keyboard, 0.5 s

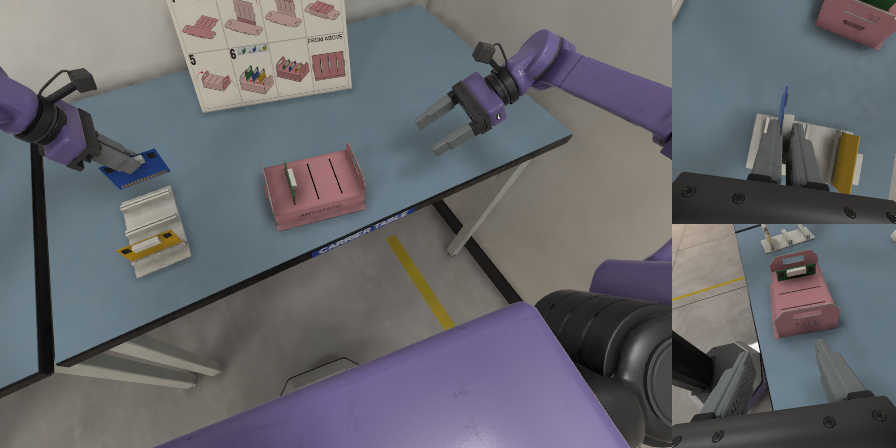R 184 453 458, -78 57 -24, -29 0 96, 64. L -381 455 392, 35 91 24, 47 5 -88, 11. Base. Head -20 60. Camera 611, 0 87 50, 100 0 0

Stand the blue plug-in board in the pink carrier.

L> d79 r24 w7 k2 q21 x11
